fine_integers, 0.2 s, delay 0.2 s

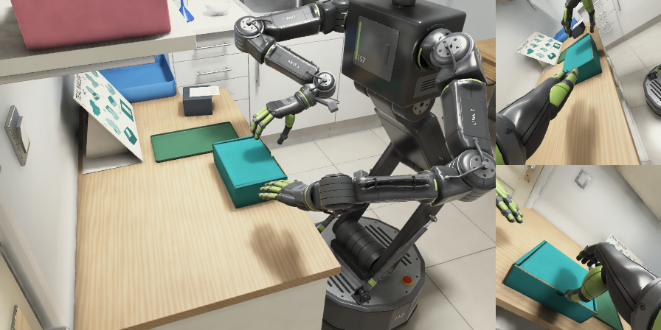R 415 -44 937, 45 -5 -89, 89 -8 46, 70, tips 15 5 125, 21 89 125, 4 90 126, -13 90 122, -28 92 108. L 492 229 882, 2 -17 -99, -14 98 -17, 29, tips 55 -104 74, 27 -143 97, 4 -153 102, -17 -145 97, -40 -123 85. Base. Camera 919 864 1589, -35 -73 -59, -89 45 -3
41499,-4372,93694,20320,18553,4379,6986,1487,457,12456,2123,8926,12543,379,8959,12584,-1255,8972,12201,-2782,9170,10837,49191,22935,88177,-2220,31188,-2681,2950,5513,-10368,7406,2685,-14344,9683,440,-15291,10192,-1737,-14515,9715,-3980,-12307,8537,0,0,0

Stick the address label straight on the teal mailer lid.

41421,-4794,94380,20315,18553,4333,6951,1474,433,12472,2153,8986,12545,372,8882,12503,-1251,8987,12201,-2790,9205,10881,49239,22981,88157,-2218,31190,-2691,2994,5513,-10362,7413,2686,-14284,9674,434,-15293,10188,-1734,-14523,9706,-3986,-12232,8603,0,13,-1
